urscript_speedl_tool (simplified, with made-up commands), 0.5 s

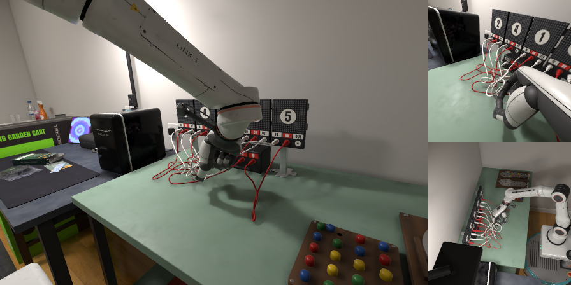R -58 273 574, -41 91 7, 15 -1 99, 0, tips 26 58 154, 26 76 156, 9 64 88, -15 61 79, -31 59 72. Base. Camera 1097, -2 28 96, 100 6 0

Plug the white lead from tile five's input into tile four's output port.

speedl(in_tool([0.044, 0.004, -0.116, 0.00, 0.01, 0.00]), a=5)
rq_move(254)
set_thumb([0.001, 0.007, -0.003])
set_index([0.002, -0.006, -0.002])
set_middle([0.000, 0.000, 0.002])
set_ring([0.000, 0.000, 0.000])
set_little([0.000, 0.000, 0.000])
set_base([0.000, 0.000, 0.000])
